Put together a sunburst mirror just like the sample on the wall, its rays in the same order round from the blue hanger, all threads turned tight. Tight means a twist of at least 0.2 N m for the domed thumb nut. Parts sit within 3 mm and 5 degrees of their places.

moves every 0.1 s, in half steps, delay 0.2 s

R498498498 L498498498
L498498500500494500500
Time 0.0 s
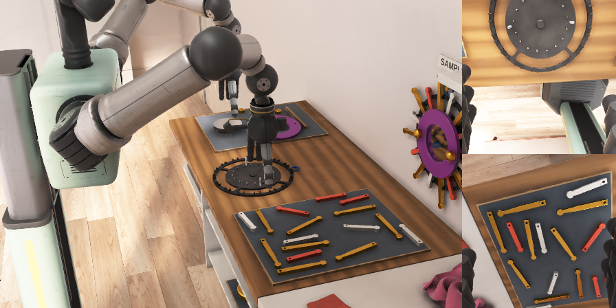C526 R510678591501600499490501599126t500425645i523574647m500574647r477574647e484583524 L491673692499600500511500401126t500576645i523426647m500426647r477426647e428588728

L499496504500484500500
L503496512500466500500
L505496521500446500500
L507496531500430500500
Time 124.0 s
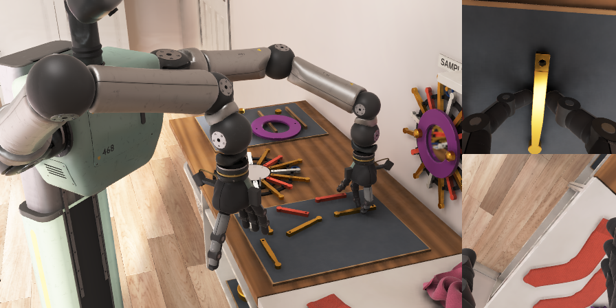C526 R490671500500600499557501582126t500425645i523574647m500574647r477574647e427577466 L581733630500600501525501403011t500515645i523398629m500487647r477400632e525632666

L496502501t500486493i500506505m500523488r500503502
Lt500484493i500506505m500525487r500506504
L496500501t500484493i500506505r500505504
L498498500i500506505r500503502
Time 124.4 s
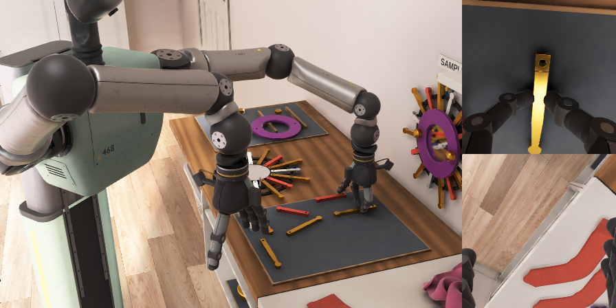C526 R490671500500600499557501582126t500425645i523574647m500574647r477574647e427577466 L581733630500600501525501403008t500514644i523400631m500488646r477403634e525632666

L496488501i500507505r500502502
L492476502500498500500r500503502
L478458509502492500500
L461446517502486500500i500505503
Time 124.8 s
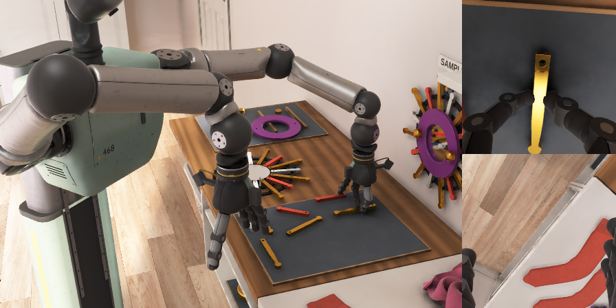C526 R490671500500600499557501582126t500425645i523574647m500574647r477574647e427577466 L581732630500600502525502403007t500513644i523409638m500489646r477409639e525632666

L439454528500478500500i500506503
L417474540500470502500
L398488548500466502500i500505502
L389496552498466500500i500505502
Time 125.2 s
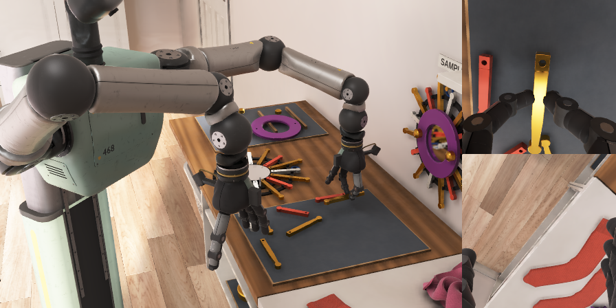C526 R490671500500600499557501582126t500425645i523574647m500574647r477574647e426577466 L573723633500600502535502406007t500513644i523413641m500489646r477413641e519629675

L383498556498464500500i500505502
L382498556498464502500
L383498554500464502500
L381500554500464502500e402476555
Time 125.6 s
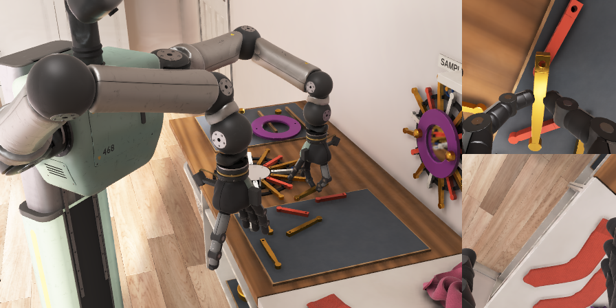C526 R490671500500600499557501582126t500425645i523574647m500574647r477574647e427577466 L548722646500600502561502420007t500513644i523420644m500489646r477413641e503625692

L383500554498466500500e392480547
L382500556498464500500
L385500555500464502500
L392498549500466502500e388472522
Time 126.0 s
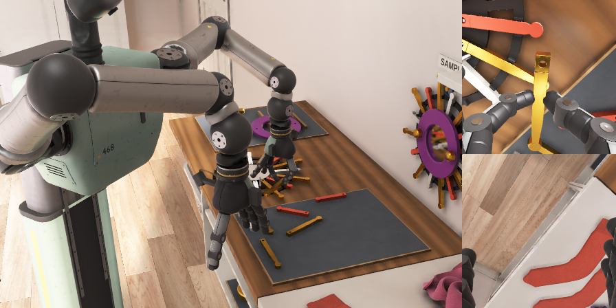C526 R490671500500600499557501582126t500425645i523574647m500574647r477574647e427576466 L522722658499600502579502439007t500513644i523421644m500489646r477413641e481619703

L411500541500470500500e398480513
L431506530498474500500e427486503
L456520522498482502500e461494501
L474530512500492502500e488504503
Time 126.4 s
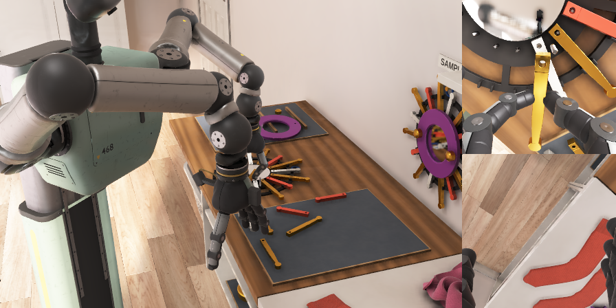C526 R490671500500600499557501582126t500425645i523574647m500574647r477574647e427576466 L501722668499600501592502460007t500513644i523421644m500489646r477413641e457613708

L489530505500496500500e506512501
L496522501
L498510500
hold
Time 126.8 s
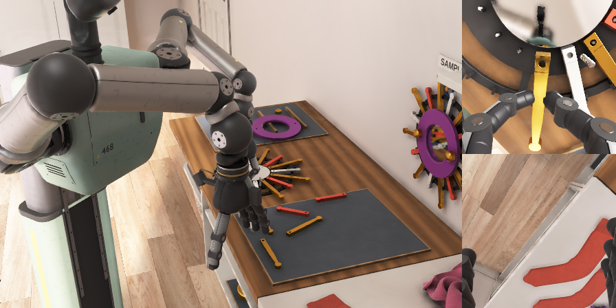C526 R490671500500600499557501582126t500425645i523574647m500574647r477574647e427576466 L497728670498600501594502467007t500513644i523421644m500489646r477413641e452613708

hold
hold
L500498498498500500500
L502500498494500501500
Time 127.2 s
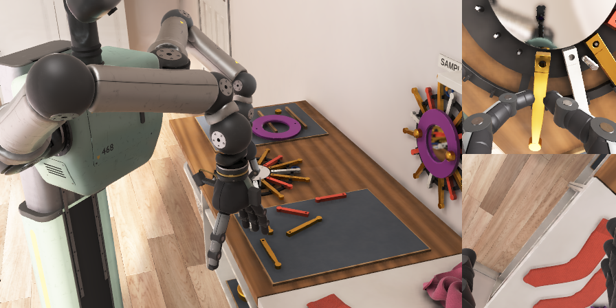C526 R490671500500600499557501582126t500425645i523574647m500574647r477574647e427577466 L497729670498600501594502467007t500513644i523421644m500489646r477413641e453614708

L502502498
L500506500
L498508500
L498508498
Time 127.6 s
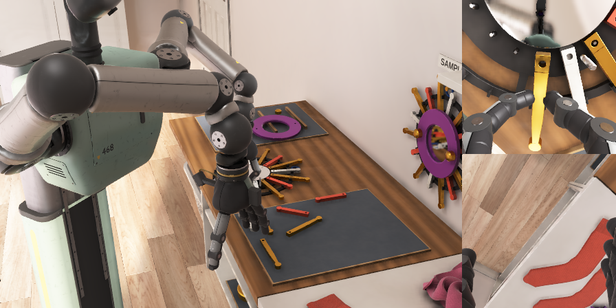C526 R490671500500600499557501582126t500425645i523574647m500574647r477574647e427577466 L497730670497600498594502467007t500513644i523421644m500489646r477413641e452614708

L498506498
L498506498
L498506500
hold
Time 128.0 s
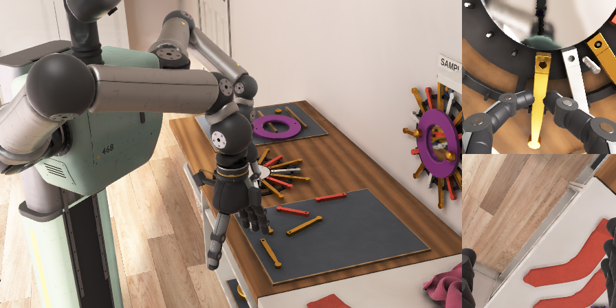C526 R490671500500600499557501582126t500425645i523574647m500574647r477574647e427577466 L497732670497600498594502467007t500513644i523421644m500489646r477413641e454615709

hold
L498496500
L498492500
L498486500
L498482500
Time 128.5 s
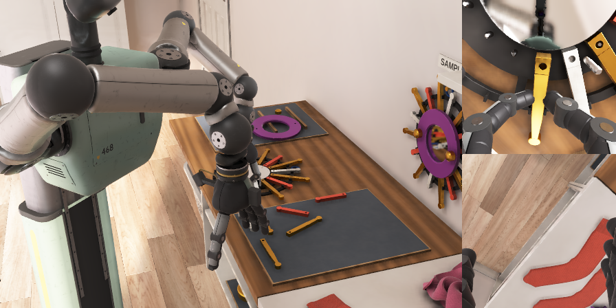C526 R490671500500600499557501582126t500425645i523574647m500574647r477574647e427577466 L497732670497600498594502467007t500513644i523421644m500489646r477413641e454615709

L498486498
L498490498
hold
hold
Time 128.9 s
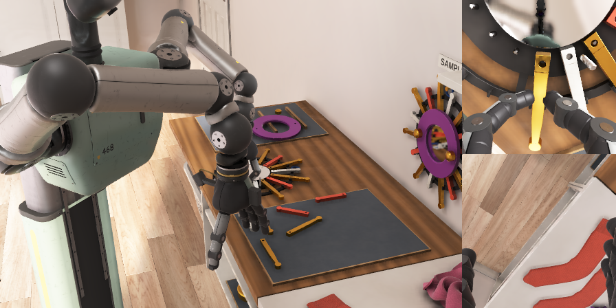C526 R490671500500600499557501582126t500425645i523574647m500574647r477574647e427577466 L497729670497600498594502467007t500513644i523421644m500489646r477413641e453614708

L498498500
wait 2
L496500501
L496502501498500500500
L498504500
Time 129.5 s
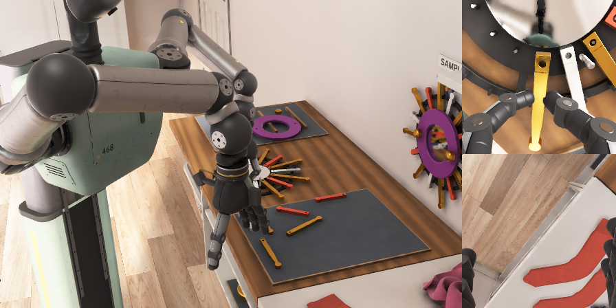C526 R490671500500600499557501582126t500425645i523574647m500574647r477574647e427577466 L497729670497600498594502467007t500513644i523421644m500489646r477413641e453614708

L498506500e498508502
L498506500
L498508500
L500508498
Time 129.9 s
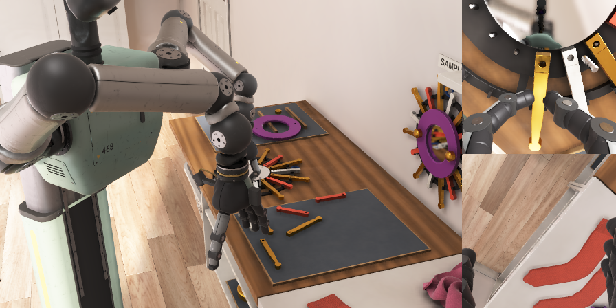C526 R490671500500600499557501582126t500425645i523574647m500574647r477574647e427576466 L497730670497600497594502467007t500513644i523421644m500489646r477413641e452614709

L500506498
L498504498
L498502500
L498502500
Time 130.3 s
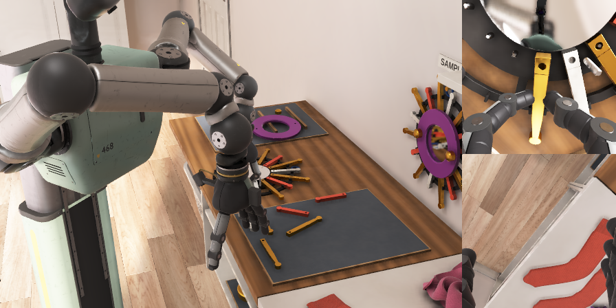C526 R490671500500600499557501582126t500425645i523574647m500574647r477574647e427576466 L497732670497600497594502467007t500513644i523421644m500489646r477413641e453615709

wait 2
L498496500
L498492500
L498486500
L498484498
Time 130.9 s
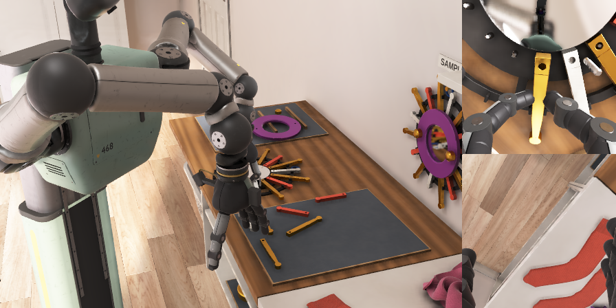C526 R490671500500600499557501582126t500425645i523574647m500574647r477574647e427576466 L497732670497600497594502467007t500513644i523421644m500489646r477413641e453615709

L498486498
L496490499
hold
L498496500
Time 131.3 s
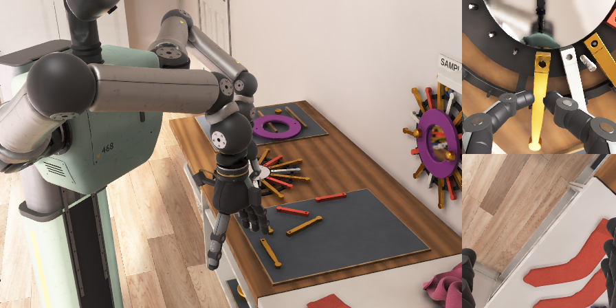C526 R490671500500600499557501582126t500425645i523574647m500574647r477574647e427576466 L497729670497600497594502467007t500513644i523421644m500489646r477413641e452614709

hold
hold
L498502498
L498504498
